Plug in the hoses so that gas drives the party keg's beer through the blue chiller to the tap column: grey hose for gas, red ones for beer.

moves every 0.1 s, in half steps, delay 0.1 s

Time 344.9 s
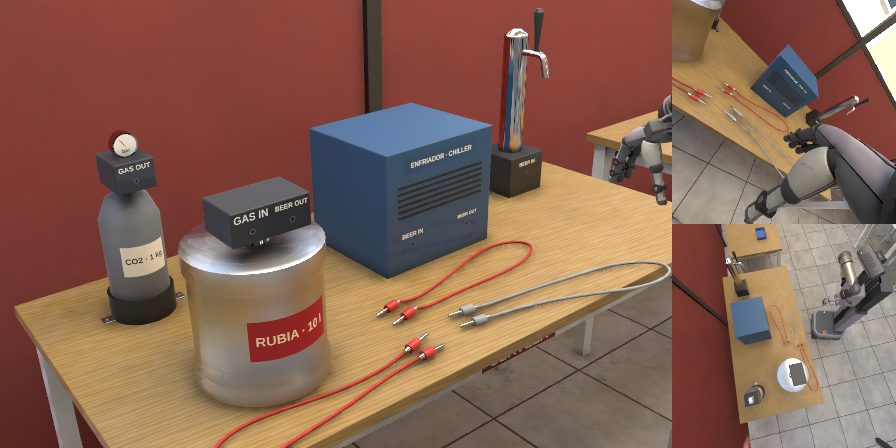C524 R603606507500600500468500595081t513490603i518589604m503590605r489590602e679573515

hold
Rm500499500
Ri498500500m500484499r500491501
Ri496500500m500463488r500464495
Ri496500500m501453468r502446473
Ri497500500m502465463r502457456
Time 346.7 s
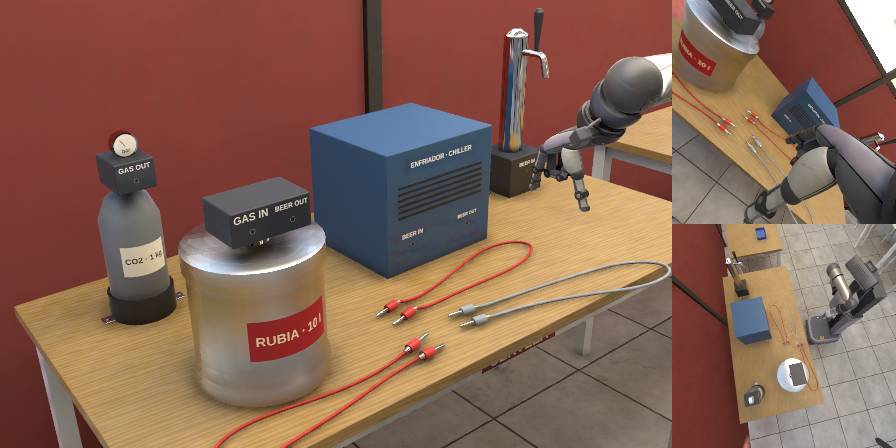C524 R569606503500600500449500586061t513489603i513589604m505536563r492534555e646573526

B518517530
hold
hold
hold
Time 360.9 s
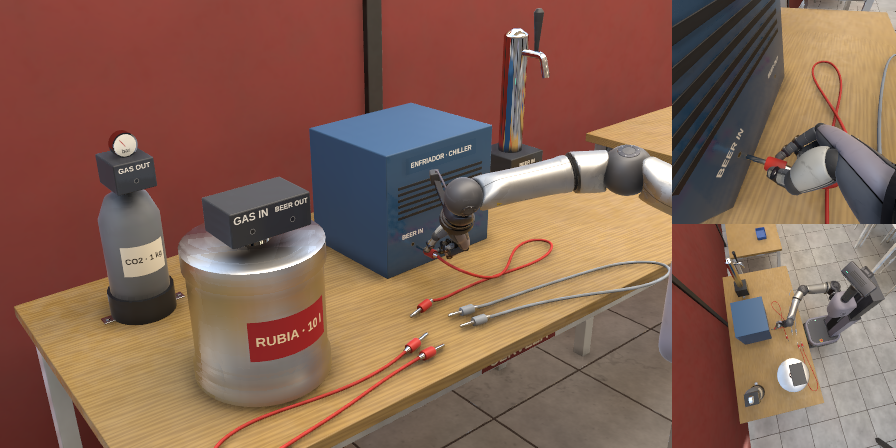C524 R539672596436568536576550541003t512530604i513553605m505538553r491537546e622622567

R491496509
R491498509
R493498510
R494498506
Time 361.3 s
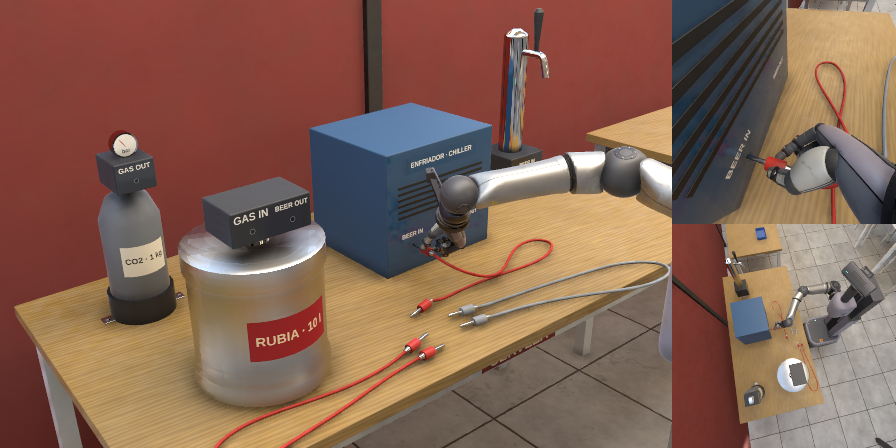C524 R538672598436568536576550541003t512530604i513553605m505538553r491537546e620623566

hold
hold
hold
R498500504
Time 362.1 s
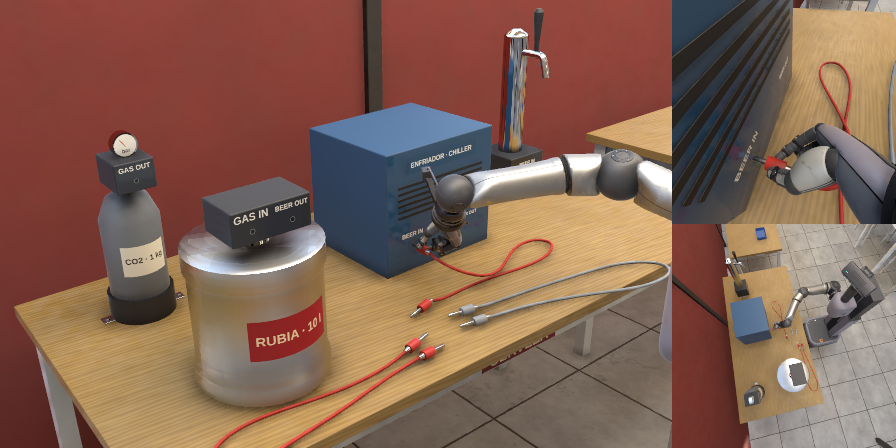C524 R536672599436568536576550541003t513530604i513553605m505538553r491537546e619624565

R485500511
R487498513
R489496515
hold
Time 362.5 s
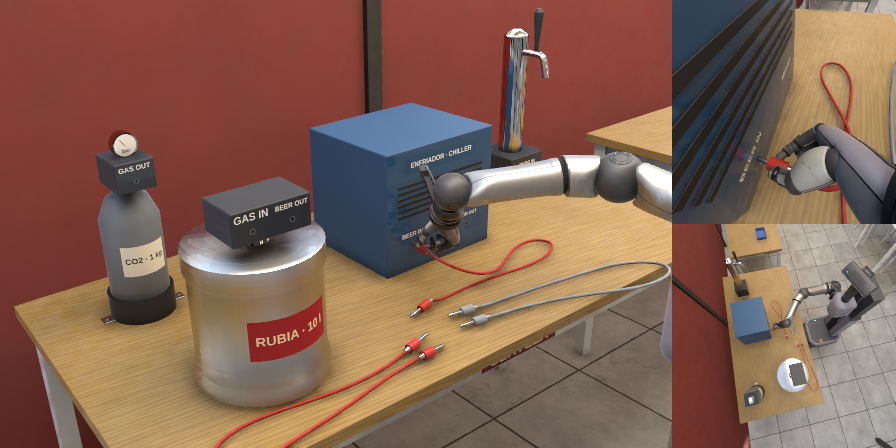C524 R535671600436568536576550541002t511531603i513554605m505537552r491537546e617624563

R491500513t505524489i505474489
R491502511
hold
hold
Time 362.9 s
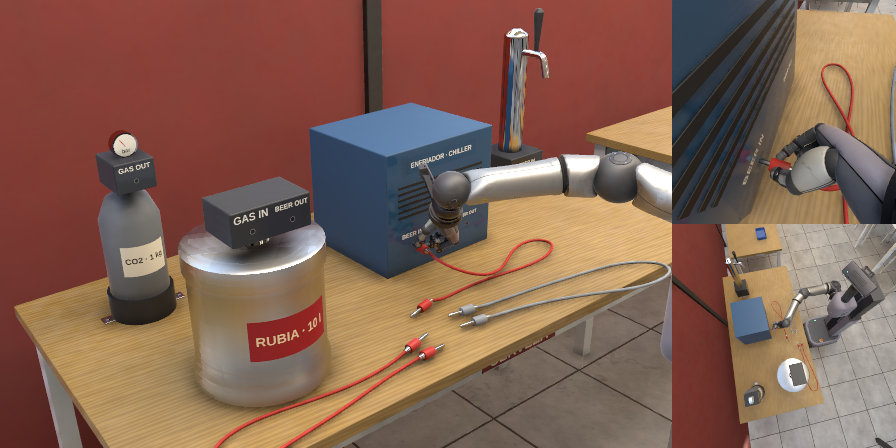C524 R535671601436568536576550541001t509532603i513554605m505537552r491537546e617624563

R494500500
hold
Rt505517493i504480492
R498500498t502506498i501493498
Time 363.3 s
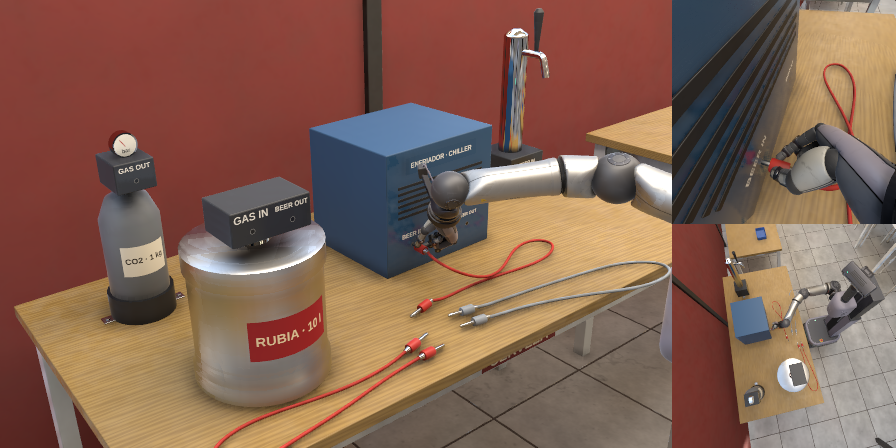C524 R535671602436568536576550541000t509533603i513554605m505537552r491537546e616624563

R500500496t500499500i499501500
Rt499498500i498502500
R502500496500498500500t500497500i499503500
R507502488500492500500t500497500
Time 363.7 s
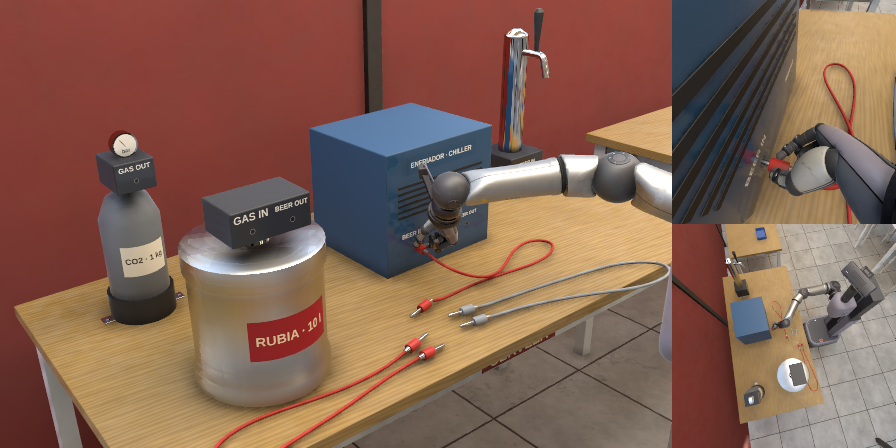C524 R535671602436568536576550541003t509531603i513556605m505537552r491537546e617624563

R513506481500484500500i500502500
R520506475500478500500
R522506475500478498500e540500527
R515504481500484498500t501496501i500499500m500499503r500499503
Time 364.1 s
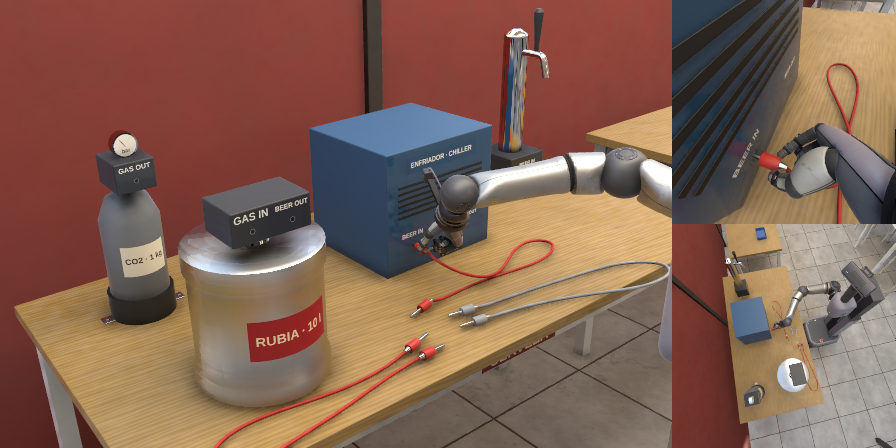C524 R537673599433568530572550548007t509528603i513558605m505537552r491537546e621623566

Rt502495501i500498500m500500505r501498505
Rt503495501m500500505r501498506
Rm500500505r500499505
Rm500500502r500499504
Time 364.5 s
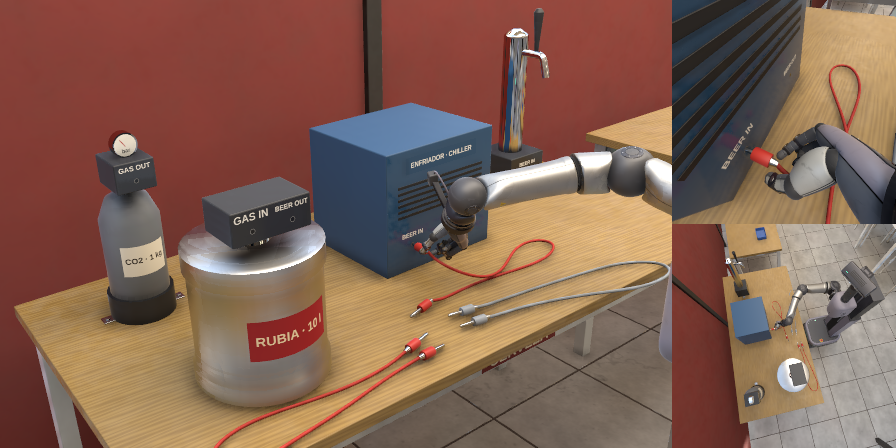C524 R538673597432568526570549552011t511524604i513557605m505537557r492534551e625624569

Rt501499500m500500502
Rm500500502
R500498500r500500501
Rm500500502
Rm500500502
hold
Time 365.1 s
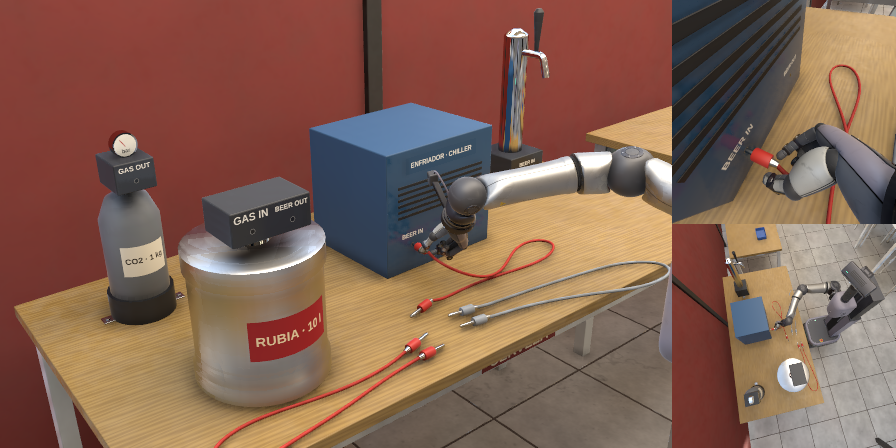C524 R538673597432568526570549552012t513522604i513557605m505537562r492534555e625624569

hold
R500498500t500504500i500495500
hold
R498498500t500504500i500495500
Rt500504500i500495500
Rt500504500i501495500
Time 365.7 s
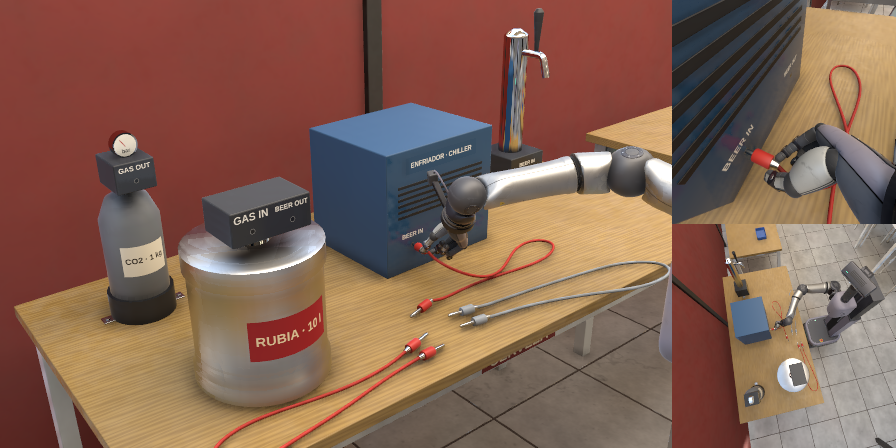C524 R538673597432568527570549552006t513526604i513552605m505537562r492534555e625624569

Rt500504500i500497500
R498496500t500504500i500500499
R494496502t500504500
R490494503t500504499i501492498
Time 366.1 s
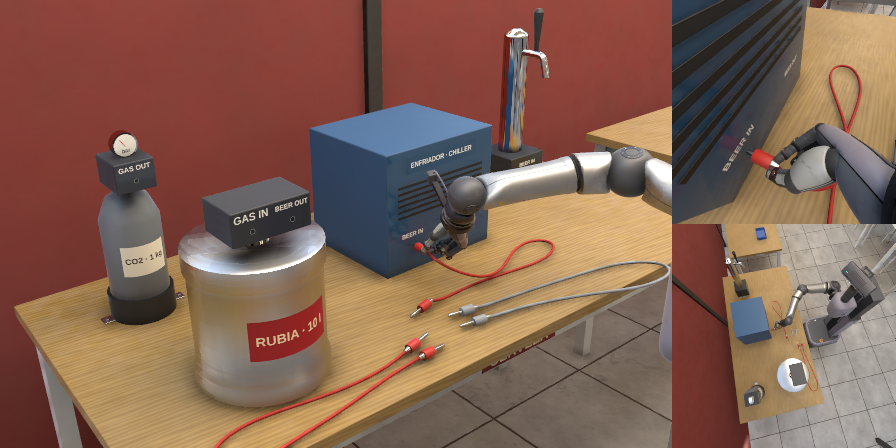C524 R538673597432568526570549552001t513530605i513550606m505537562r492534555e624624568

R488494505t502516494i504480493m500500498r500500498
R487494509t504527486i506468484m500500497
R483492513t505532480i505463476r500500497
R477490517i502464477m500500497
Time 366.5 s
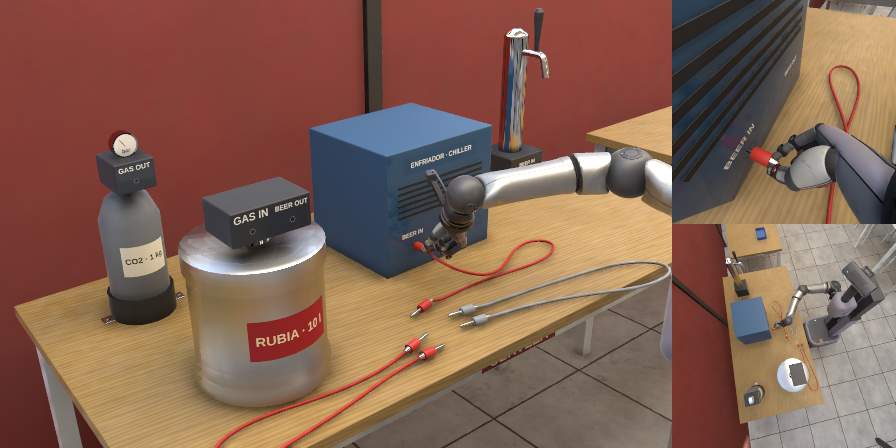C524 R538673597433569526570549551000t514533604i519549606m505537561r492534555e623624568

R477492515t506531481i506464477r500500498
R475494516500502502500m500500497r500500498
R477496523498506500500r500500498
R476498527496510498500i509462476m500500497r500500498
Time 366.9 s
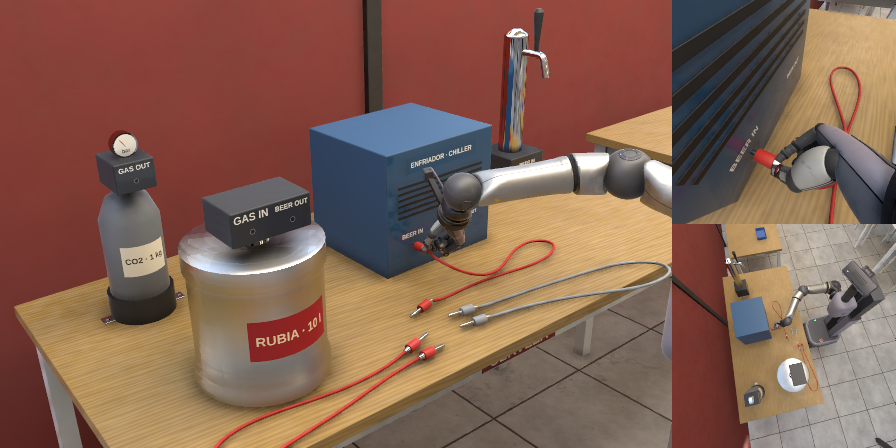C524 R537672598433570526571549551000t510535603i513550606m505537558r492534552e621624566

R476500531494512498500
R494506504500500500500m500500498r500501498
R503504490502494500500
Rm500501498r500501498
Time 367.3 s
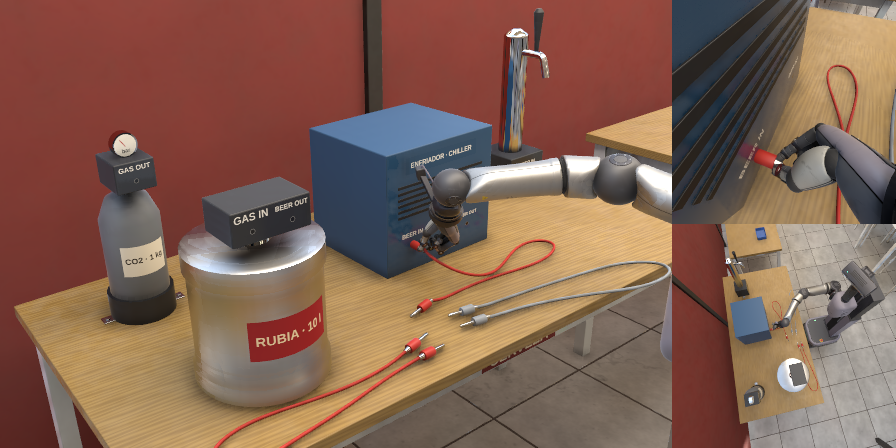C524 R535672600437572528575549544000t510536602i513551606m506537555r492534549e618625564

hold
hold
R500498496r500501499
R500498498t505523487i507469483m500499501r500501501
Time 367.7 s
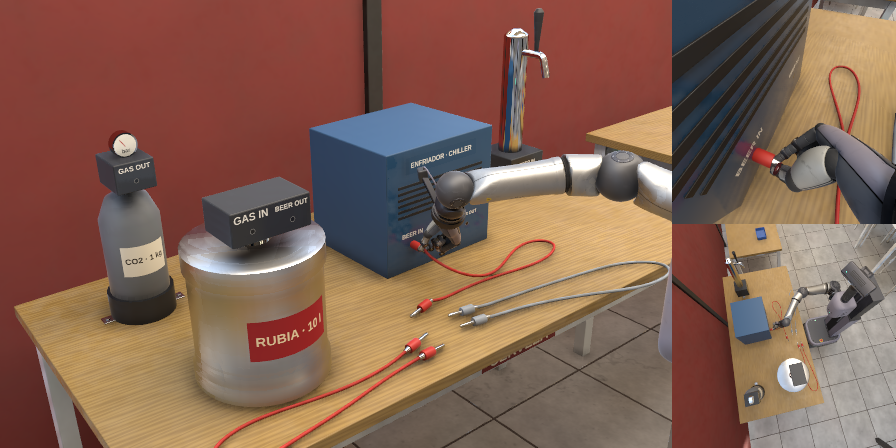C524 R535673600436572527574549547000t512536603i513550606m506538553r492535547e619624565

Rt502505497i502487494m500499504r500499504
Rt501488501i500505499m500500505r500498507
R506488494t501485502i499509500m500499507r500499507
R515478491t501485501i499511500
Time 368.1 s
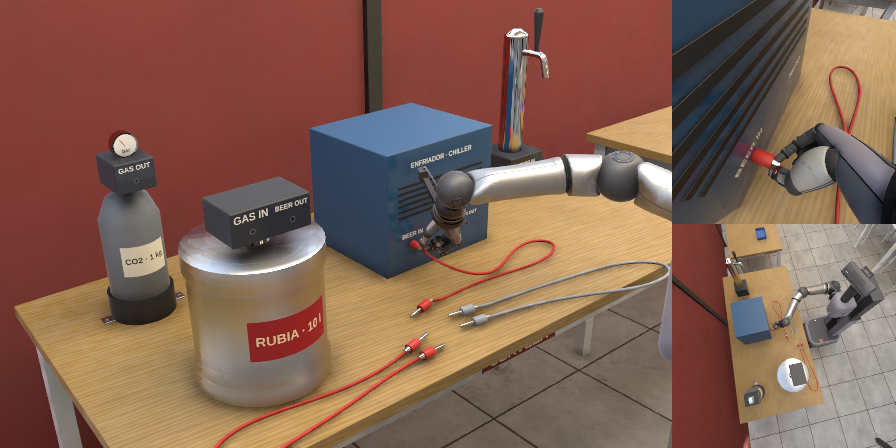C524 R536673600436572527574549547002t512530603i513552605m506537557r492534552e619625565

R531462488502496500500t501492501i500507500r500500502
R541454487502490498500t500498500i500502500m500500502
R551450485506478494500i500499500
R555452485508466493500
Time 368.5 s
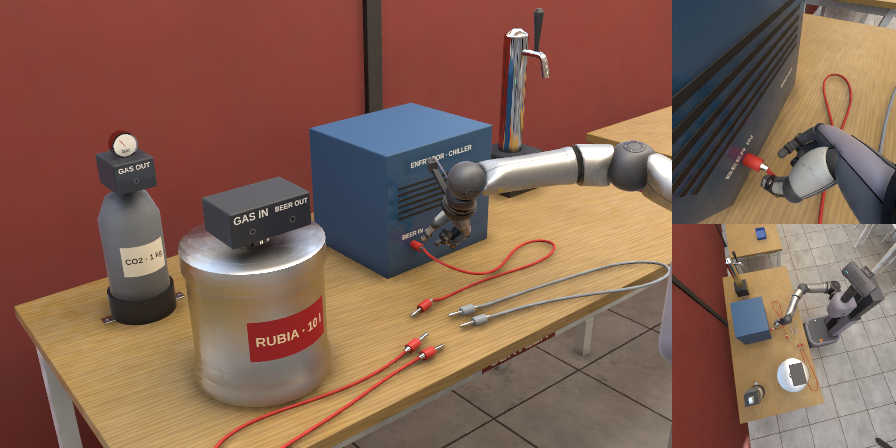C524 R541667598435572525572548550017t513519604i513560605m506536562r492534556e625621568

R555464489513454489500
R551474493515446489500
R546484495519442489500
R544486495521440491500
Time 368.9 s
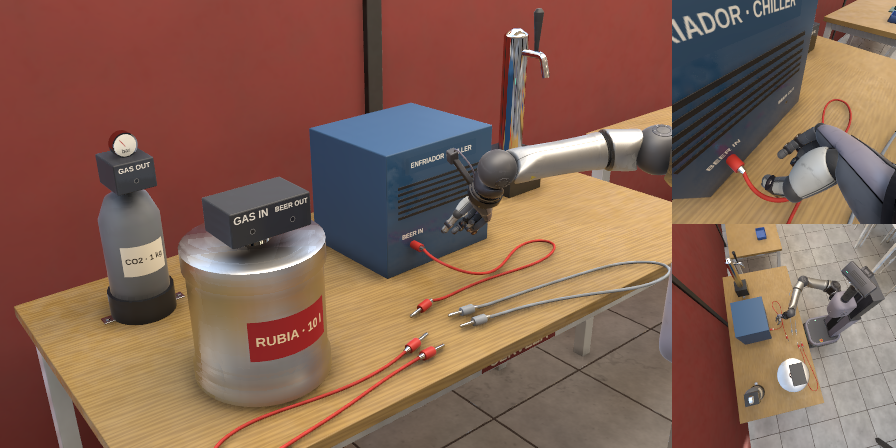C524 R549661596434574514560540569016t513519604i513559605m506536562r492534556e638616573

R546486495520438493500
R546484495520438495500
R546486495522438497500
R544486495522440499500e590514506
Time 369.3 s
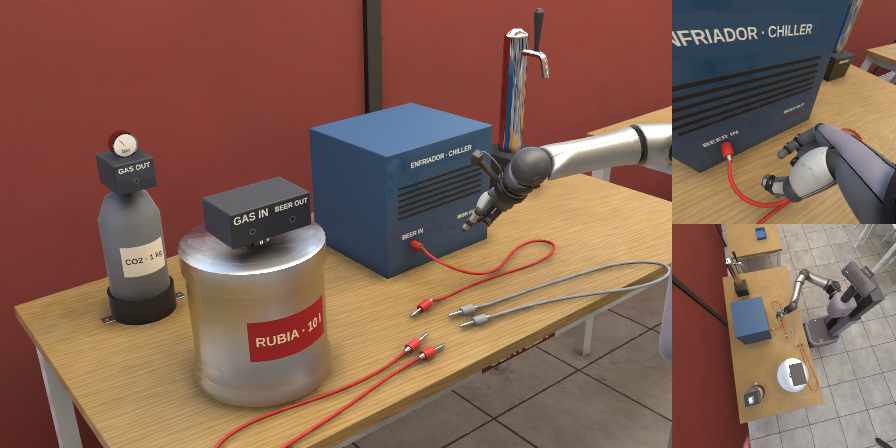C524 R558659595435576497527527592016t513519604i513559605m506536562r492534556e653614576

R540488497520444501500
R534490496516452501500
R524492498512464503500
R516494497508476503500
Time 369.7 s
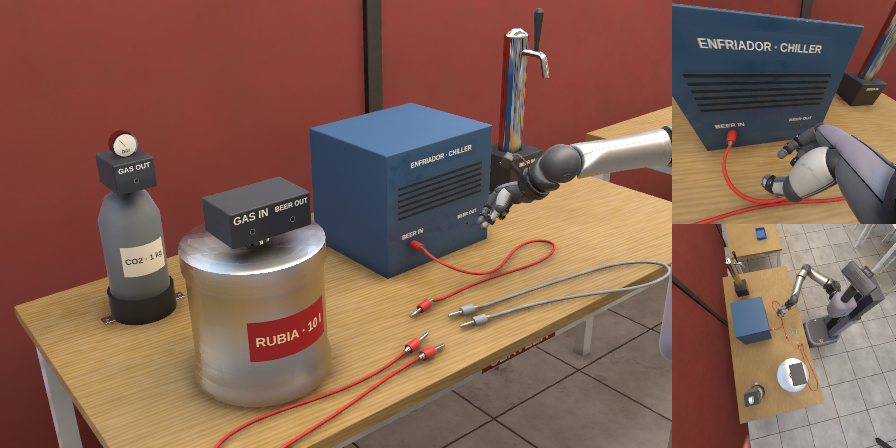C524 R565657594438577485496515599016t513519604i513559605m506536562r492534556e668616577

R508496497504486500500
R502498498502494500500
R500498498
hold
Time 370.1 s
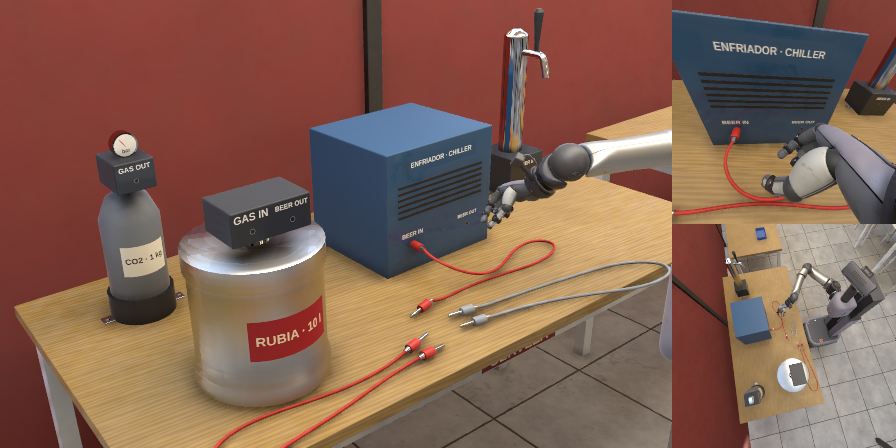C524 R567656594438577482487513598016t513519604i513559605m506536562r492534556e673617576

hold
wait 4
B498503499
B493511495
B487524489
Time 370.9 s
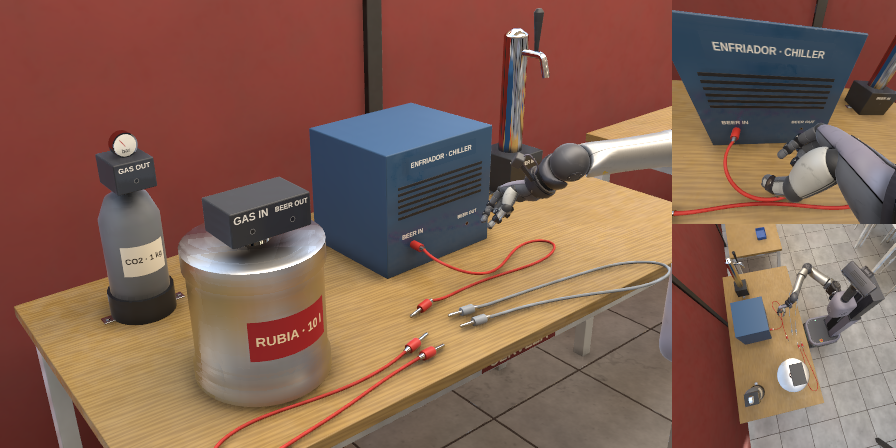C524 R567656594438576482487513598016t513519604i513559605m506536562r492534556e673617576

B480536484
B475545481
R498498494 B473550479
B472553477
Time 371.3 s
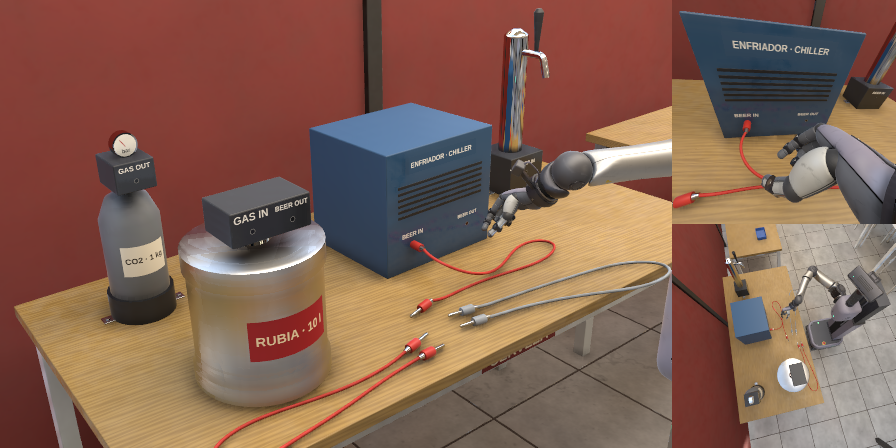C524 R566656584438577484491513599016t513519604i513559605m506536562r492534556e670617560

B472552477
B474548479
B478540482
B483531487
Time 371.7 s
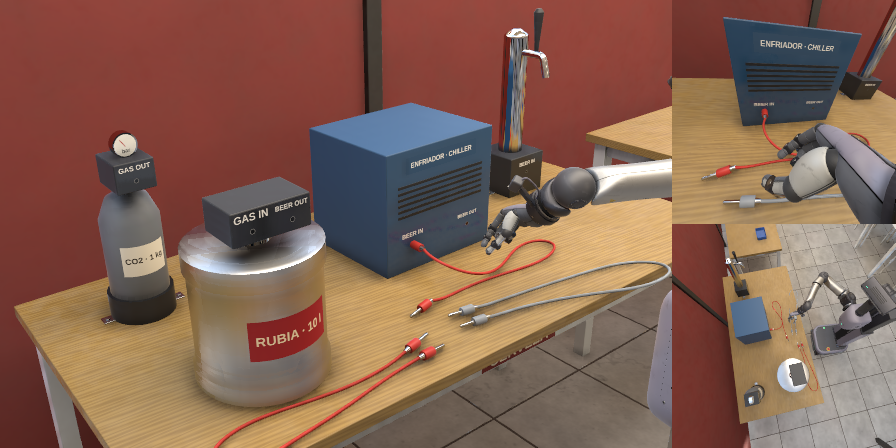C524 R561656564437577489498513599016t513519604i513559605m506536562r492534556e664617535

B489519492
hold
hold
hold
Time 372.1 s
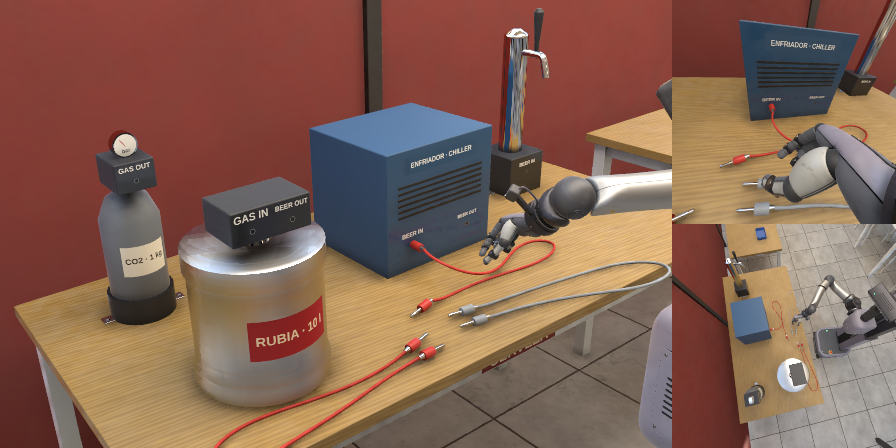C524 R559656556436577491501512599016t513519604i513559605m506536562r492534556e661617524

hold
hold
hold
hold
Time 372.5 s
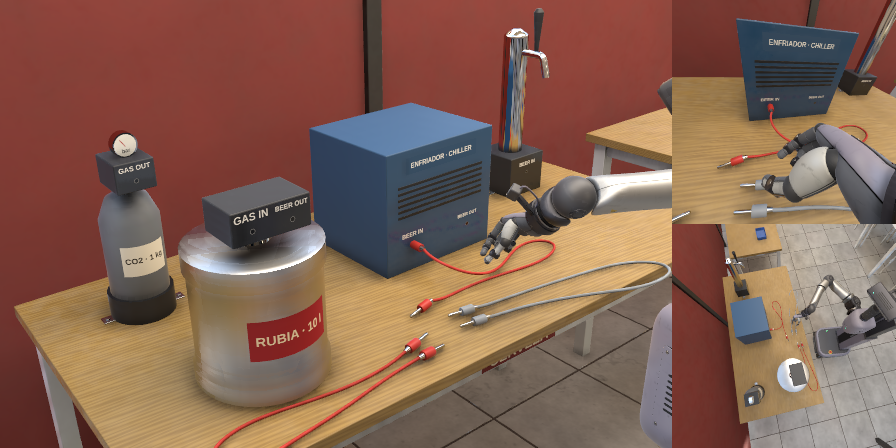C524 R559656557436577491501513599016t513519604i513559605m506536562r492534556e662617525

hold
R500504498502496500500
R502512496504490500500
R508526495506482502500
R512538493508472505500
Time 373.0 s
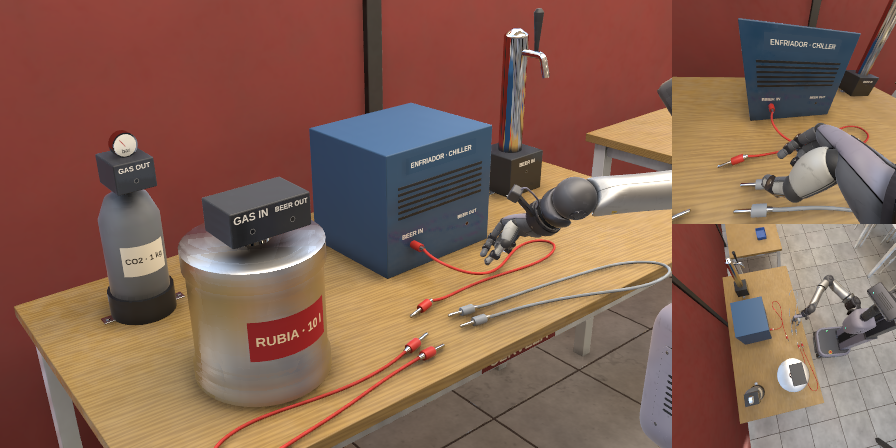C524 R559657557436576490500512599016t513519604i513559605m506536562r492534556e662618525

R519552491510462505500
R521562491512456507500
R519560491512456507500
R516554493510462507500
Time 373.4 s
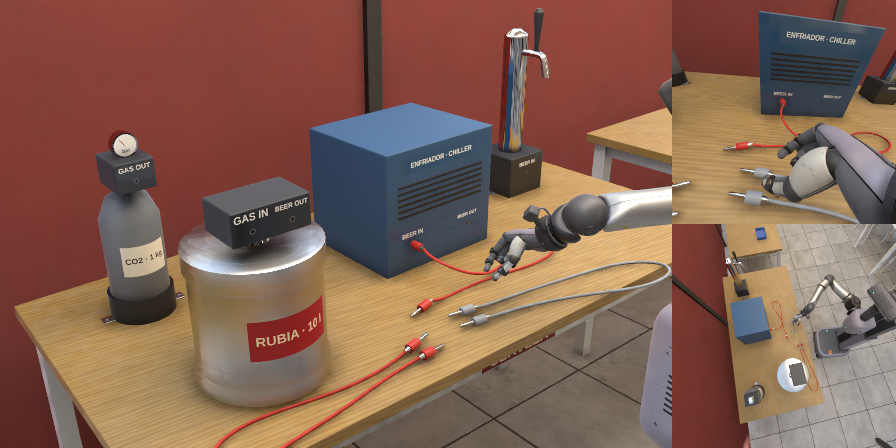C524 R562666555437576481478506597016t513519604i513559605m506536562r492534556e668623523

R512538495508472506500
R508524497506482504500
R504512498502490502500
hold
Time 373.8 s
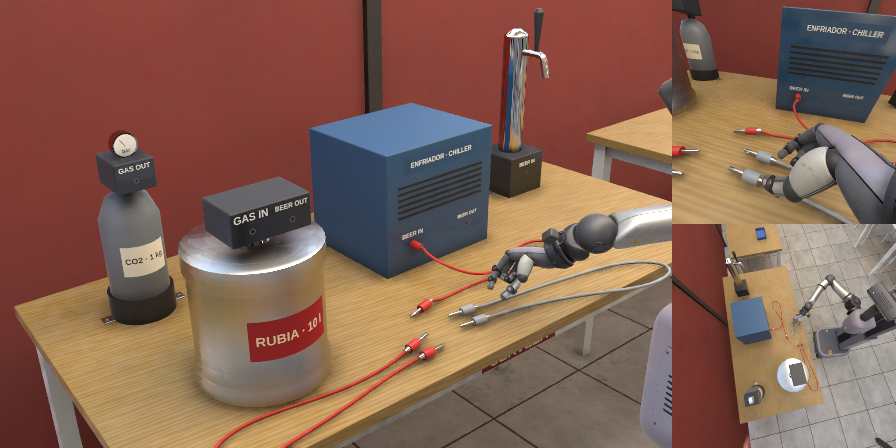C524 R565673554439574473460500592016t513519604i513559605m506536562r492534556e671626522

R500500498500498500500
hold
hold
R492504495
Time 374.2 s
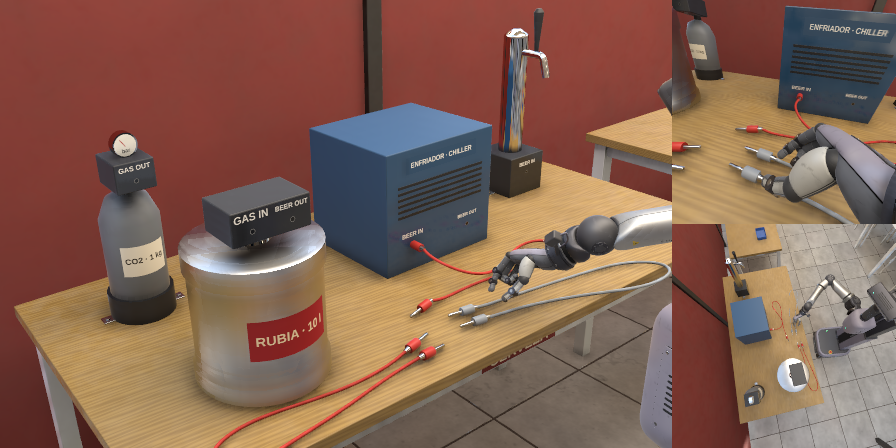C524 R565674554439574472458500591016t513519604i513559605m506536562r492534556e672626522

R486510493
R477520488500498500500
R471528486500496500500
R467534484
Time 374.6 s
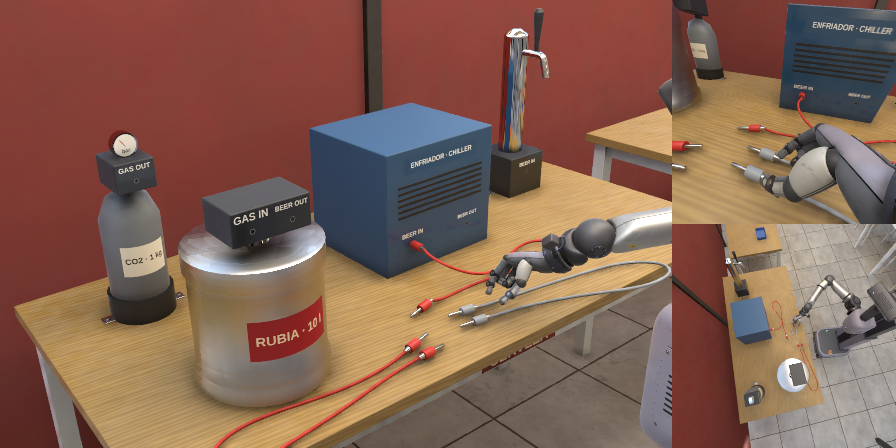C524 R564676553439574472458500591016t513519604i513559605m506536562r492534556e670627523

R467536484500496498500
R473532486
R481528491
R488520493
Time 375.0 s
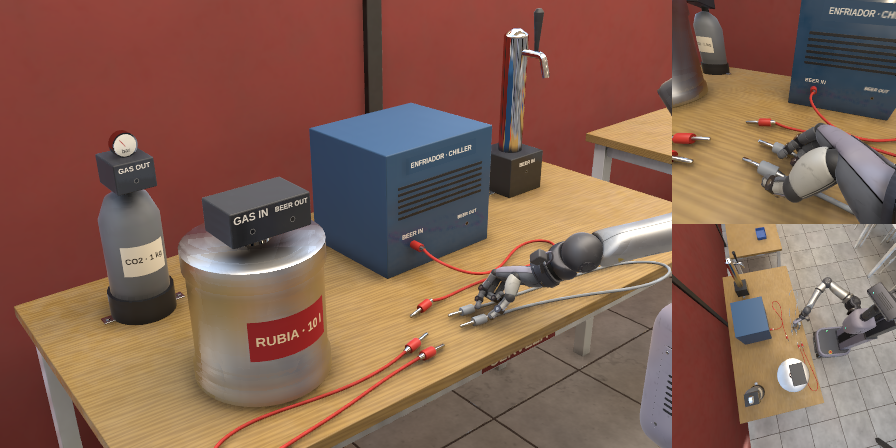C524 R558682551440575470455500589016t513519604i513559605m506536562r492534556e665629525

R492514495
hold
hold
hold
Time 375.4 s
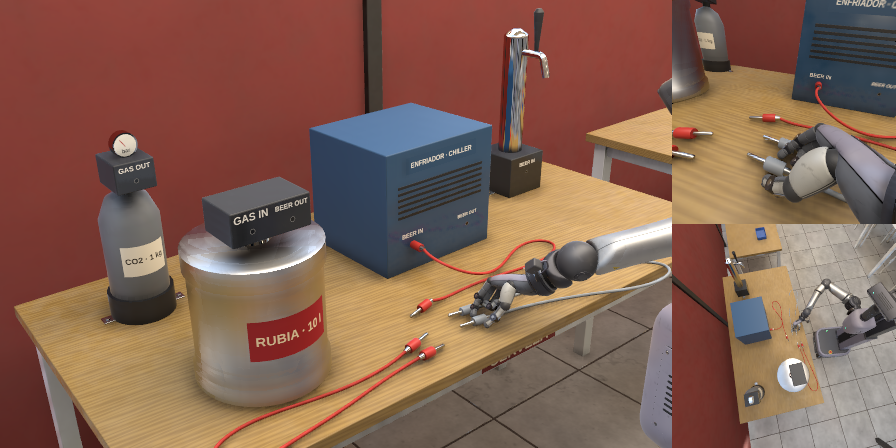C524 R557685550441575470455500589016t513519604i513559605m506536562r492534556e663631526

hold
hold
hold
R500500500
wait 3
Rt500504500i500496500
Ri500495500
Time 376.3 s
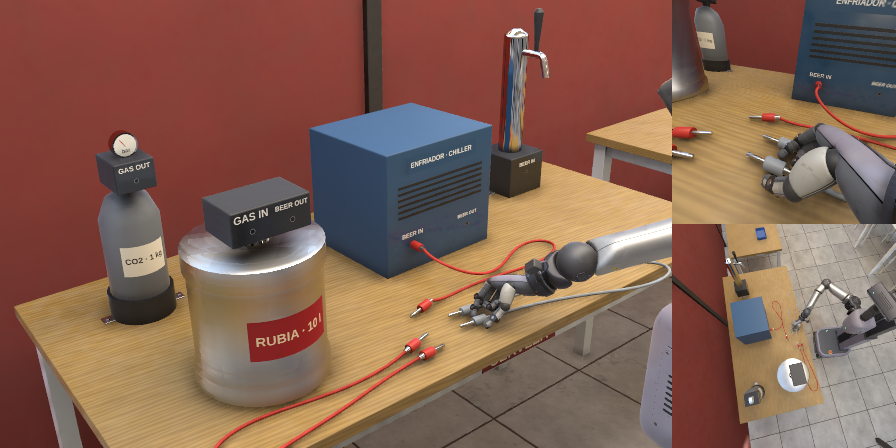C524 R557685550440575470455500589016t513520604i513559605m506536562r492534556e663631526

Rt500504500
Rt500504500i500495500
Rt500504500i501495500
Rt500504500i501495500
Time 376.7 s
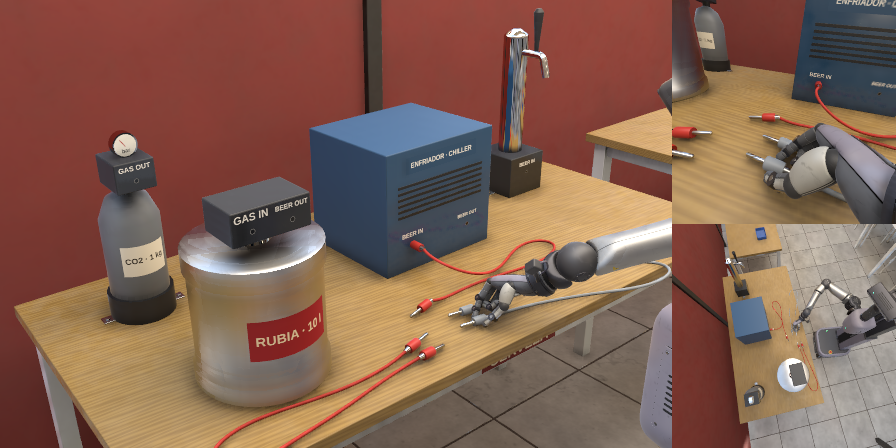C524 R557685550441575470455500589008t513525604i513554605m506536562r492534556e663631526

Rt500504499i501495499
Rt501514495i502485494m500500498r500500498
Rt502524490i504477489m500500497
Rt503527488i505475487r500500497
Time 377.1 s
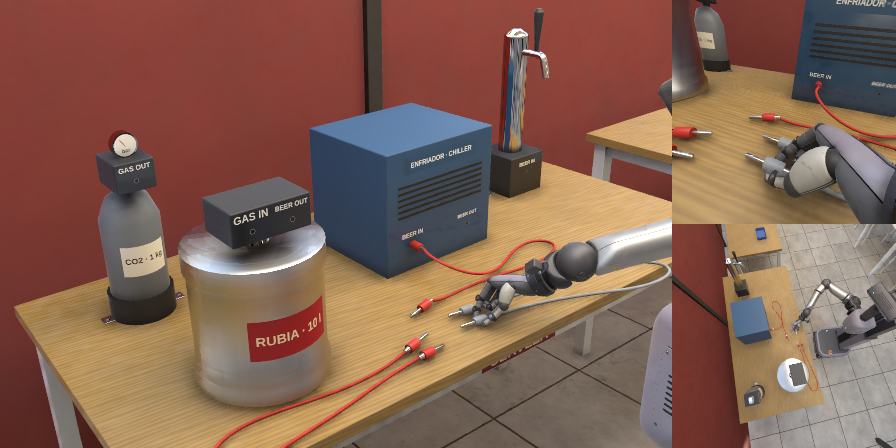C524 R557685550441575470455500589005t513526604i513551605m506536561r492534555e663631526

Rt503527488i505475488m500500497
Rr500500498
Rm500500497r500500498
Rt502519493i503481492r500500498
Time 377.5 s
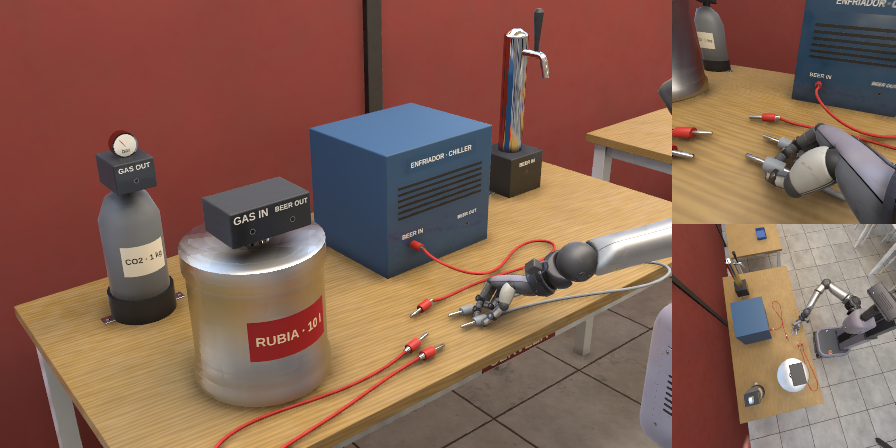C524 R557685550441575470455500589004t513527604i513551605m506536558r492534552e663631526

Rt501511496i502489496m500500497r500500498
Rr500500498
Rt502512496m500500498r500501498
Rm500500498r500501498
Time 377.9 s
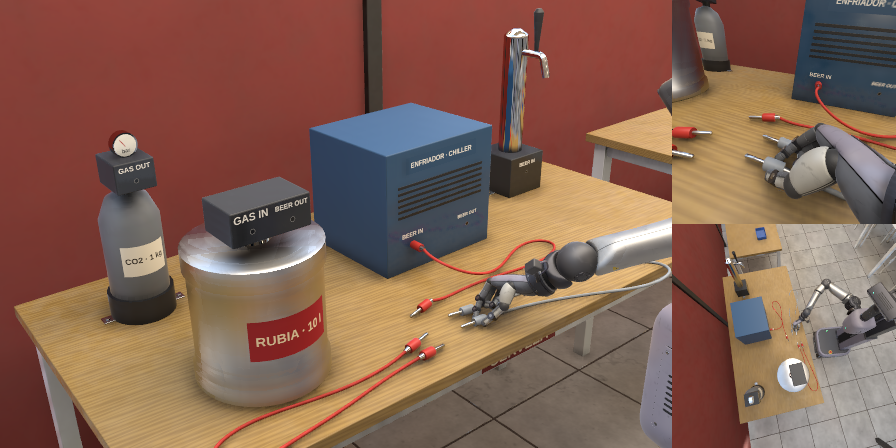C524 R557685550441575470455500589005t513526604i513551605m506536555r492534549e663631526

Rt501509497i501491497
Rt500503499i500497499m500500501r500499500
Rt500499500i500501500r500499501
Rt500498500i500502500
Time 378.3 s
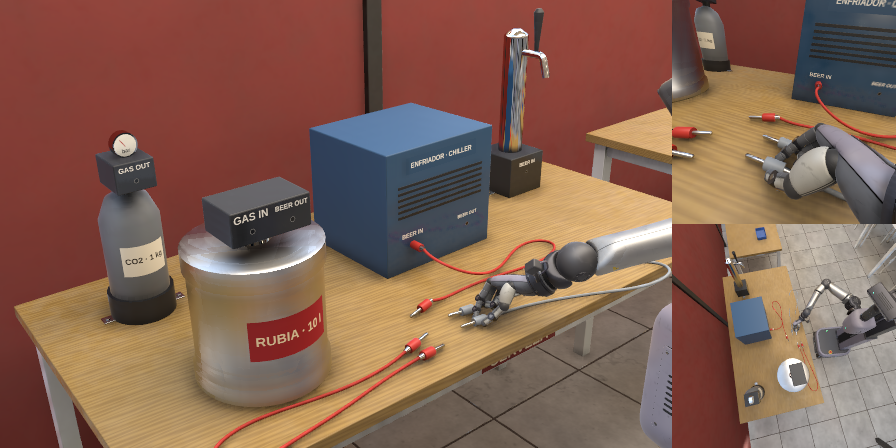C524 R557685550441575470455500589006t513525604i513552605m506536554r492534548e663631526

Rt500498500i500502500r500500501
Rt500498500
Rt500499500
R498496498i500501500m500500502r500500502
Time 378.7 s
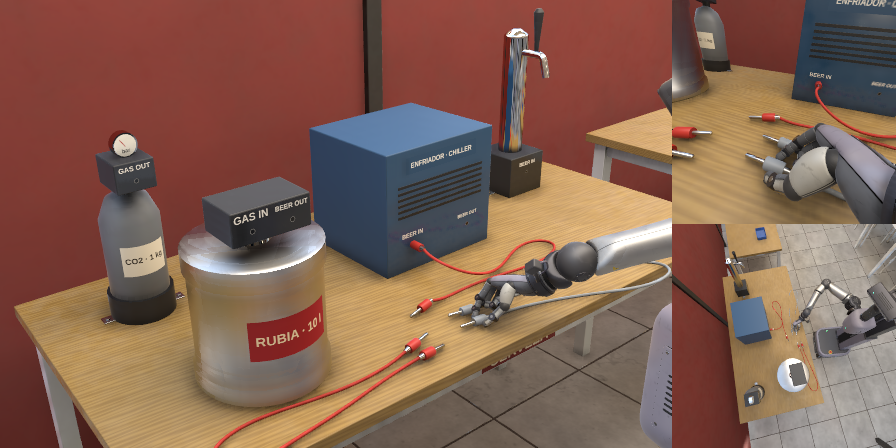C524 R557685550441575470455500589010t513523604i513554605m506537555r492534549e663631526

Ri500502500m500499503r500500504e504508500
Rm500498503r500500504
R500498500m500499503r500500504
R500498500t500500501m499501504
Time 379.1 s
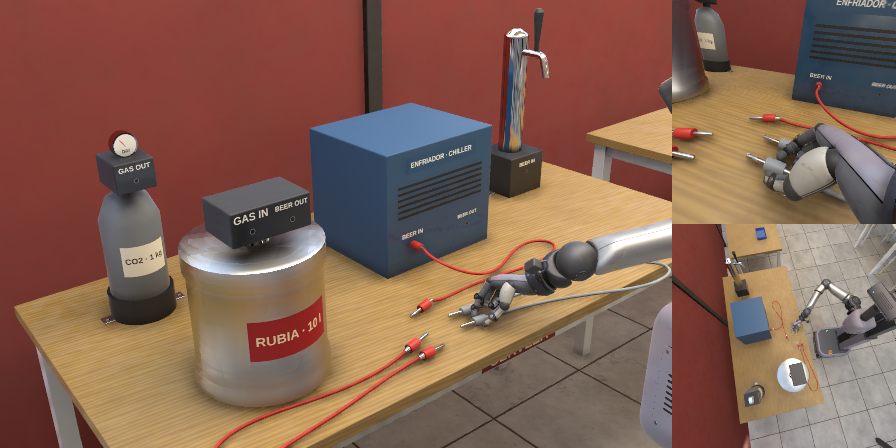C524 R556685550440575470455500589010t513523604i513556605m506535558r492534553e663632526

hold
Rr500500501
Rt500504500i500496500m500501501
Rt500506500
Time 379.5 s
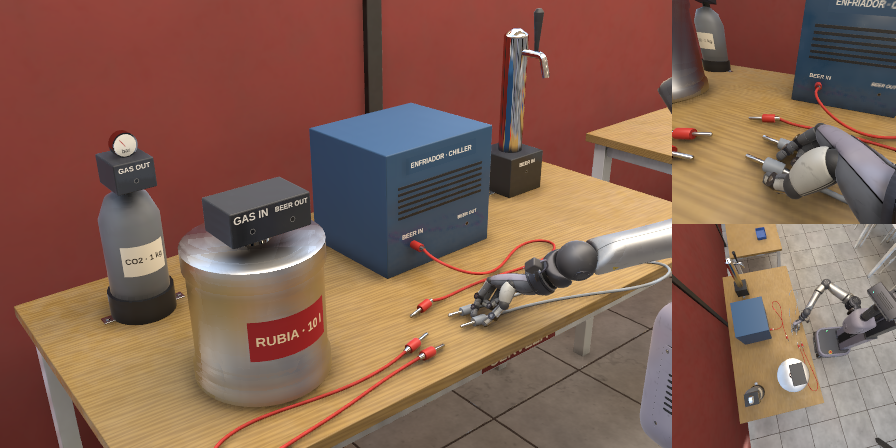C524 R557685551441575470455500589011t513523605i513556605m505536561r492534555e663632526

Rt500506500i500495500m500500501
Rt500501500i500495500
Rt501510497i501490497m500500499r500500499
Rt502520492i503481492m500500497r500500497
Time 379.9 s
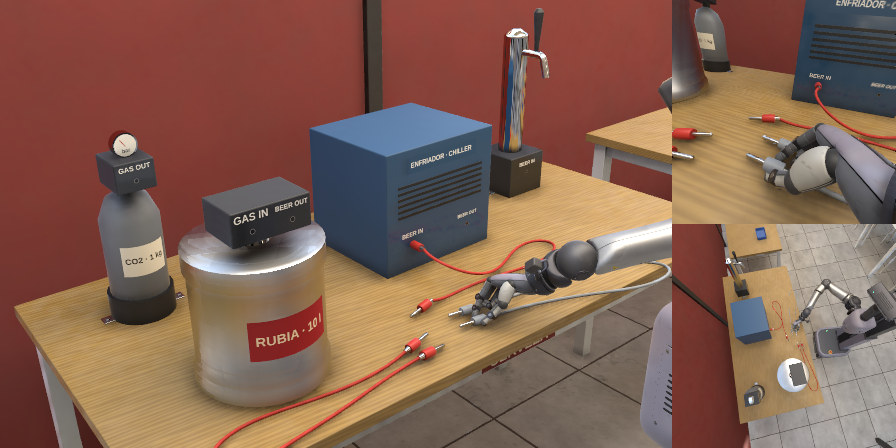C524 R557685551440575470455500589006t513526605i513553606m505536562r492534555e663632526

Rt503528487i505474487
Rm500500497
Rt503527487i505474487m500500497r500500498
Rr500500498
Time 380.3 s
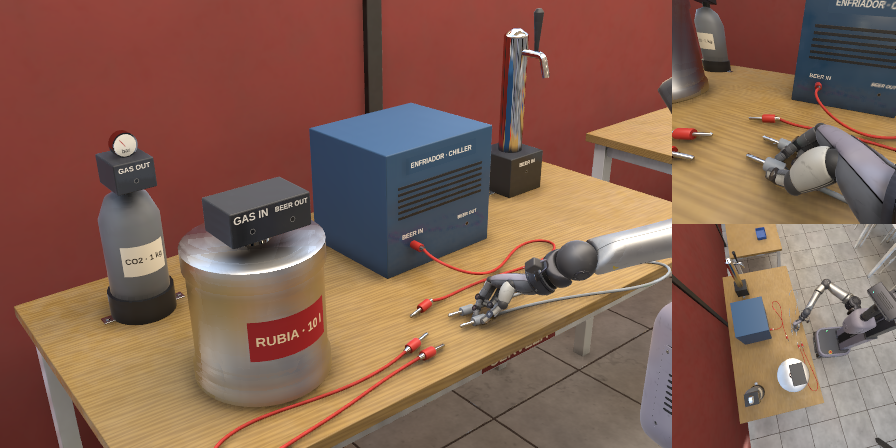C524 R557685550440575470455500589003t513529604i513551605m505537559r492534553e663632526

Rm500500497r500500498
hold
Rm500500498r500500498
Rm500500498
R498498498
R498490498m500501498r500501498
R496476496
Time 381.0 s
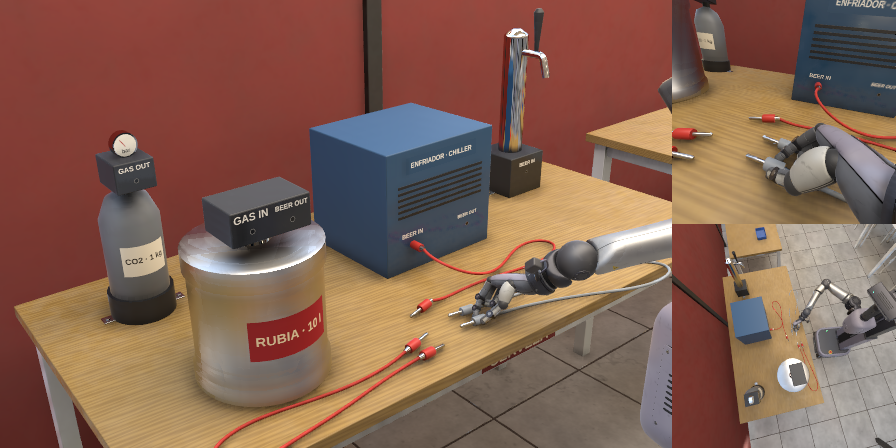C524 R557685550441575470455500589003t513529604i514551605m505537554r492534549e663632526

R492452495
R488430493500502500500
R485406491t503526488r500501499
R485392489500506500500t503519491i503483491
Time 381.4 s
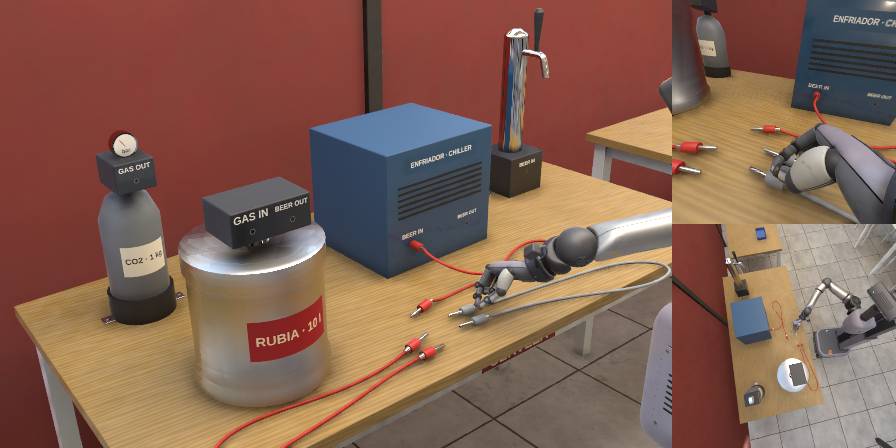C524 R555676550440575470456500590000t512537601i515543602m505538553r492535547e664628526

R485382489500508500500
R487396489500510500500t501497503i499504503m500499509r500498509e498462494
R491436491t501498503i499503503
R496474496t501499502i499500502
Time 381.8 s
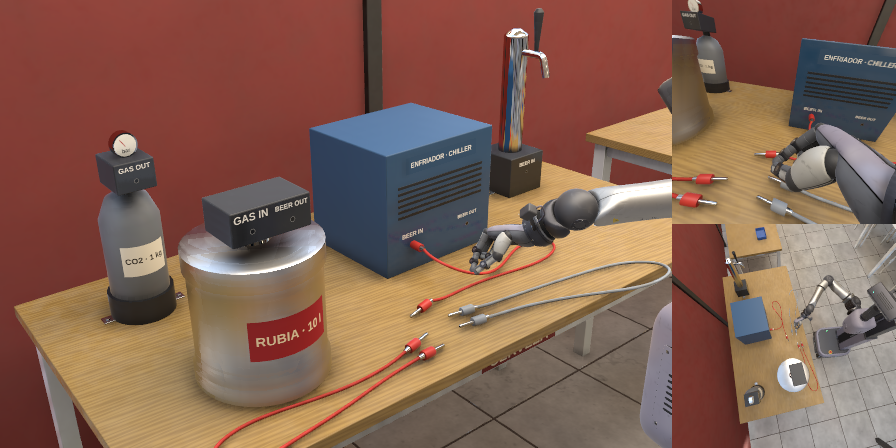C524 R553657548439575473460500592000t512536603i514545605m505536557r492534551e663620525

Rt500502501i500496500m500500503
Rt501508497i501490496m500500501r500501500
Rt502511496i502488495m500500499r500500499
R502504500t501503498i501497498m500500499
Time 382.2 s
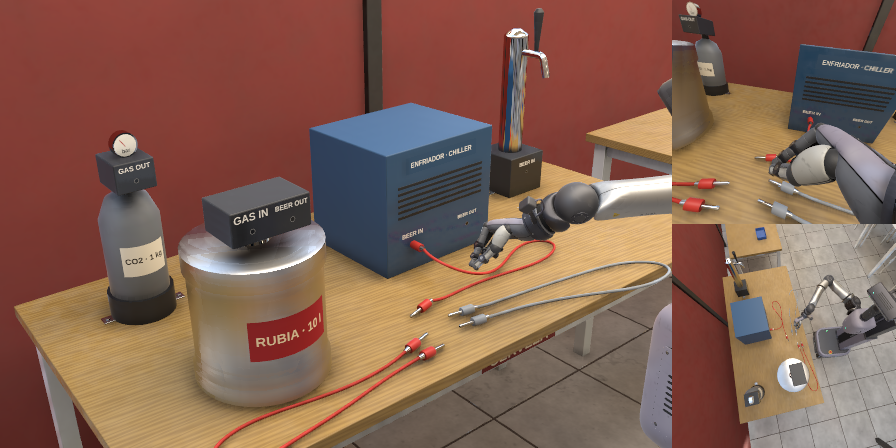C524 R553656548439574474461500592000t512536604i514544605m505536562r492534555e663619525

R506512500502500500500t501491500i499509500m499500500
R514522505504498502500t501484500i499515500m500500501r500500501
R522530507506498502500
R527540510506498502500
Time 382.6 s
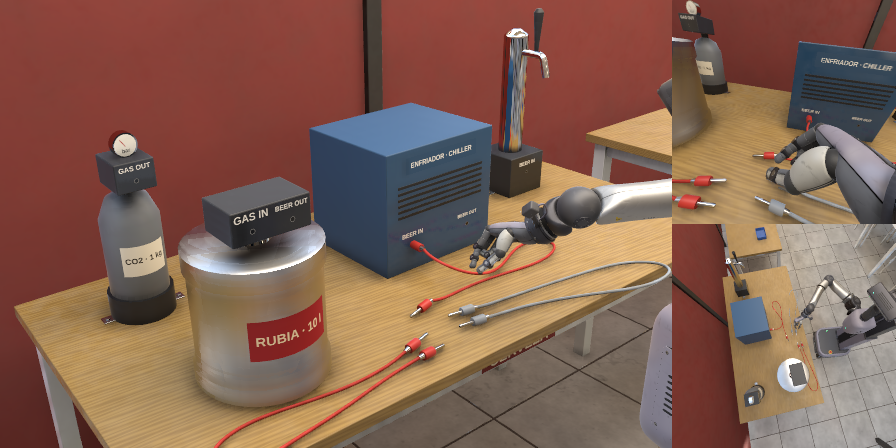C524 R554658549438574474461499592002t513529604i513550605m505537562r492534555e664620525

R531546512508498503500
R533552512508498505500
R533550514508498505500
R531544512508498503500
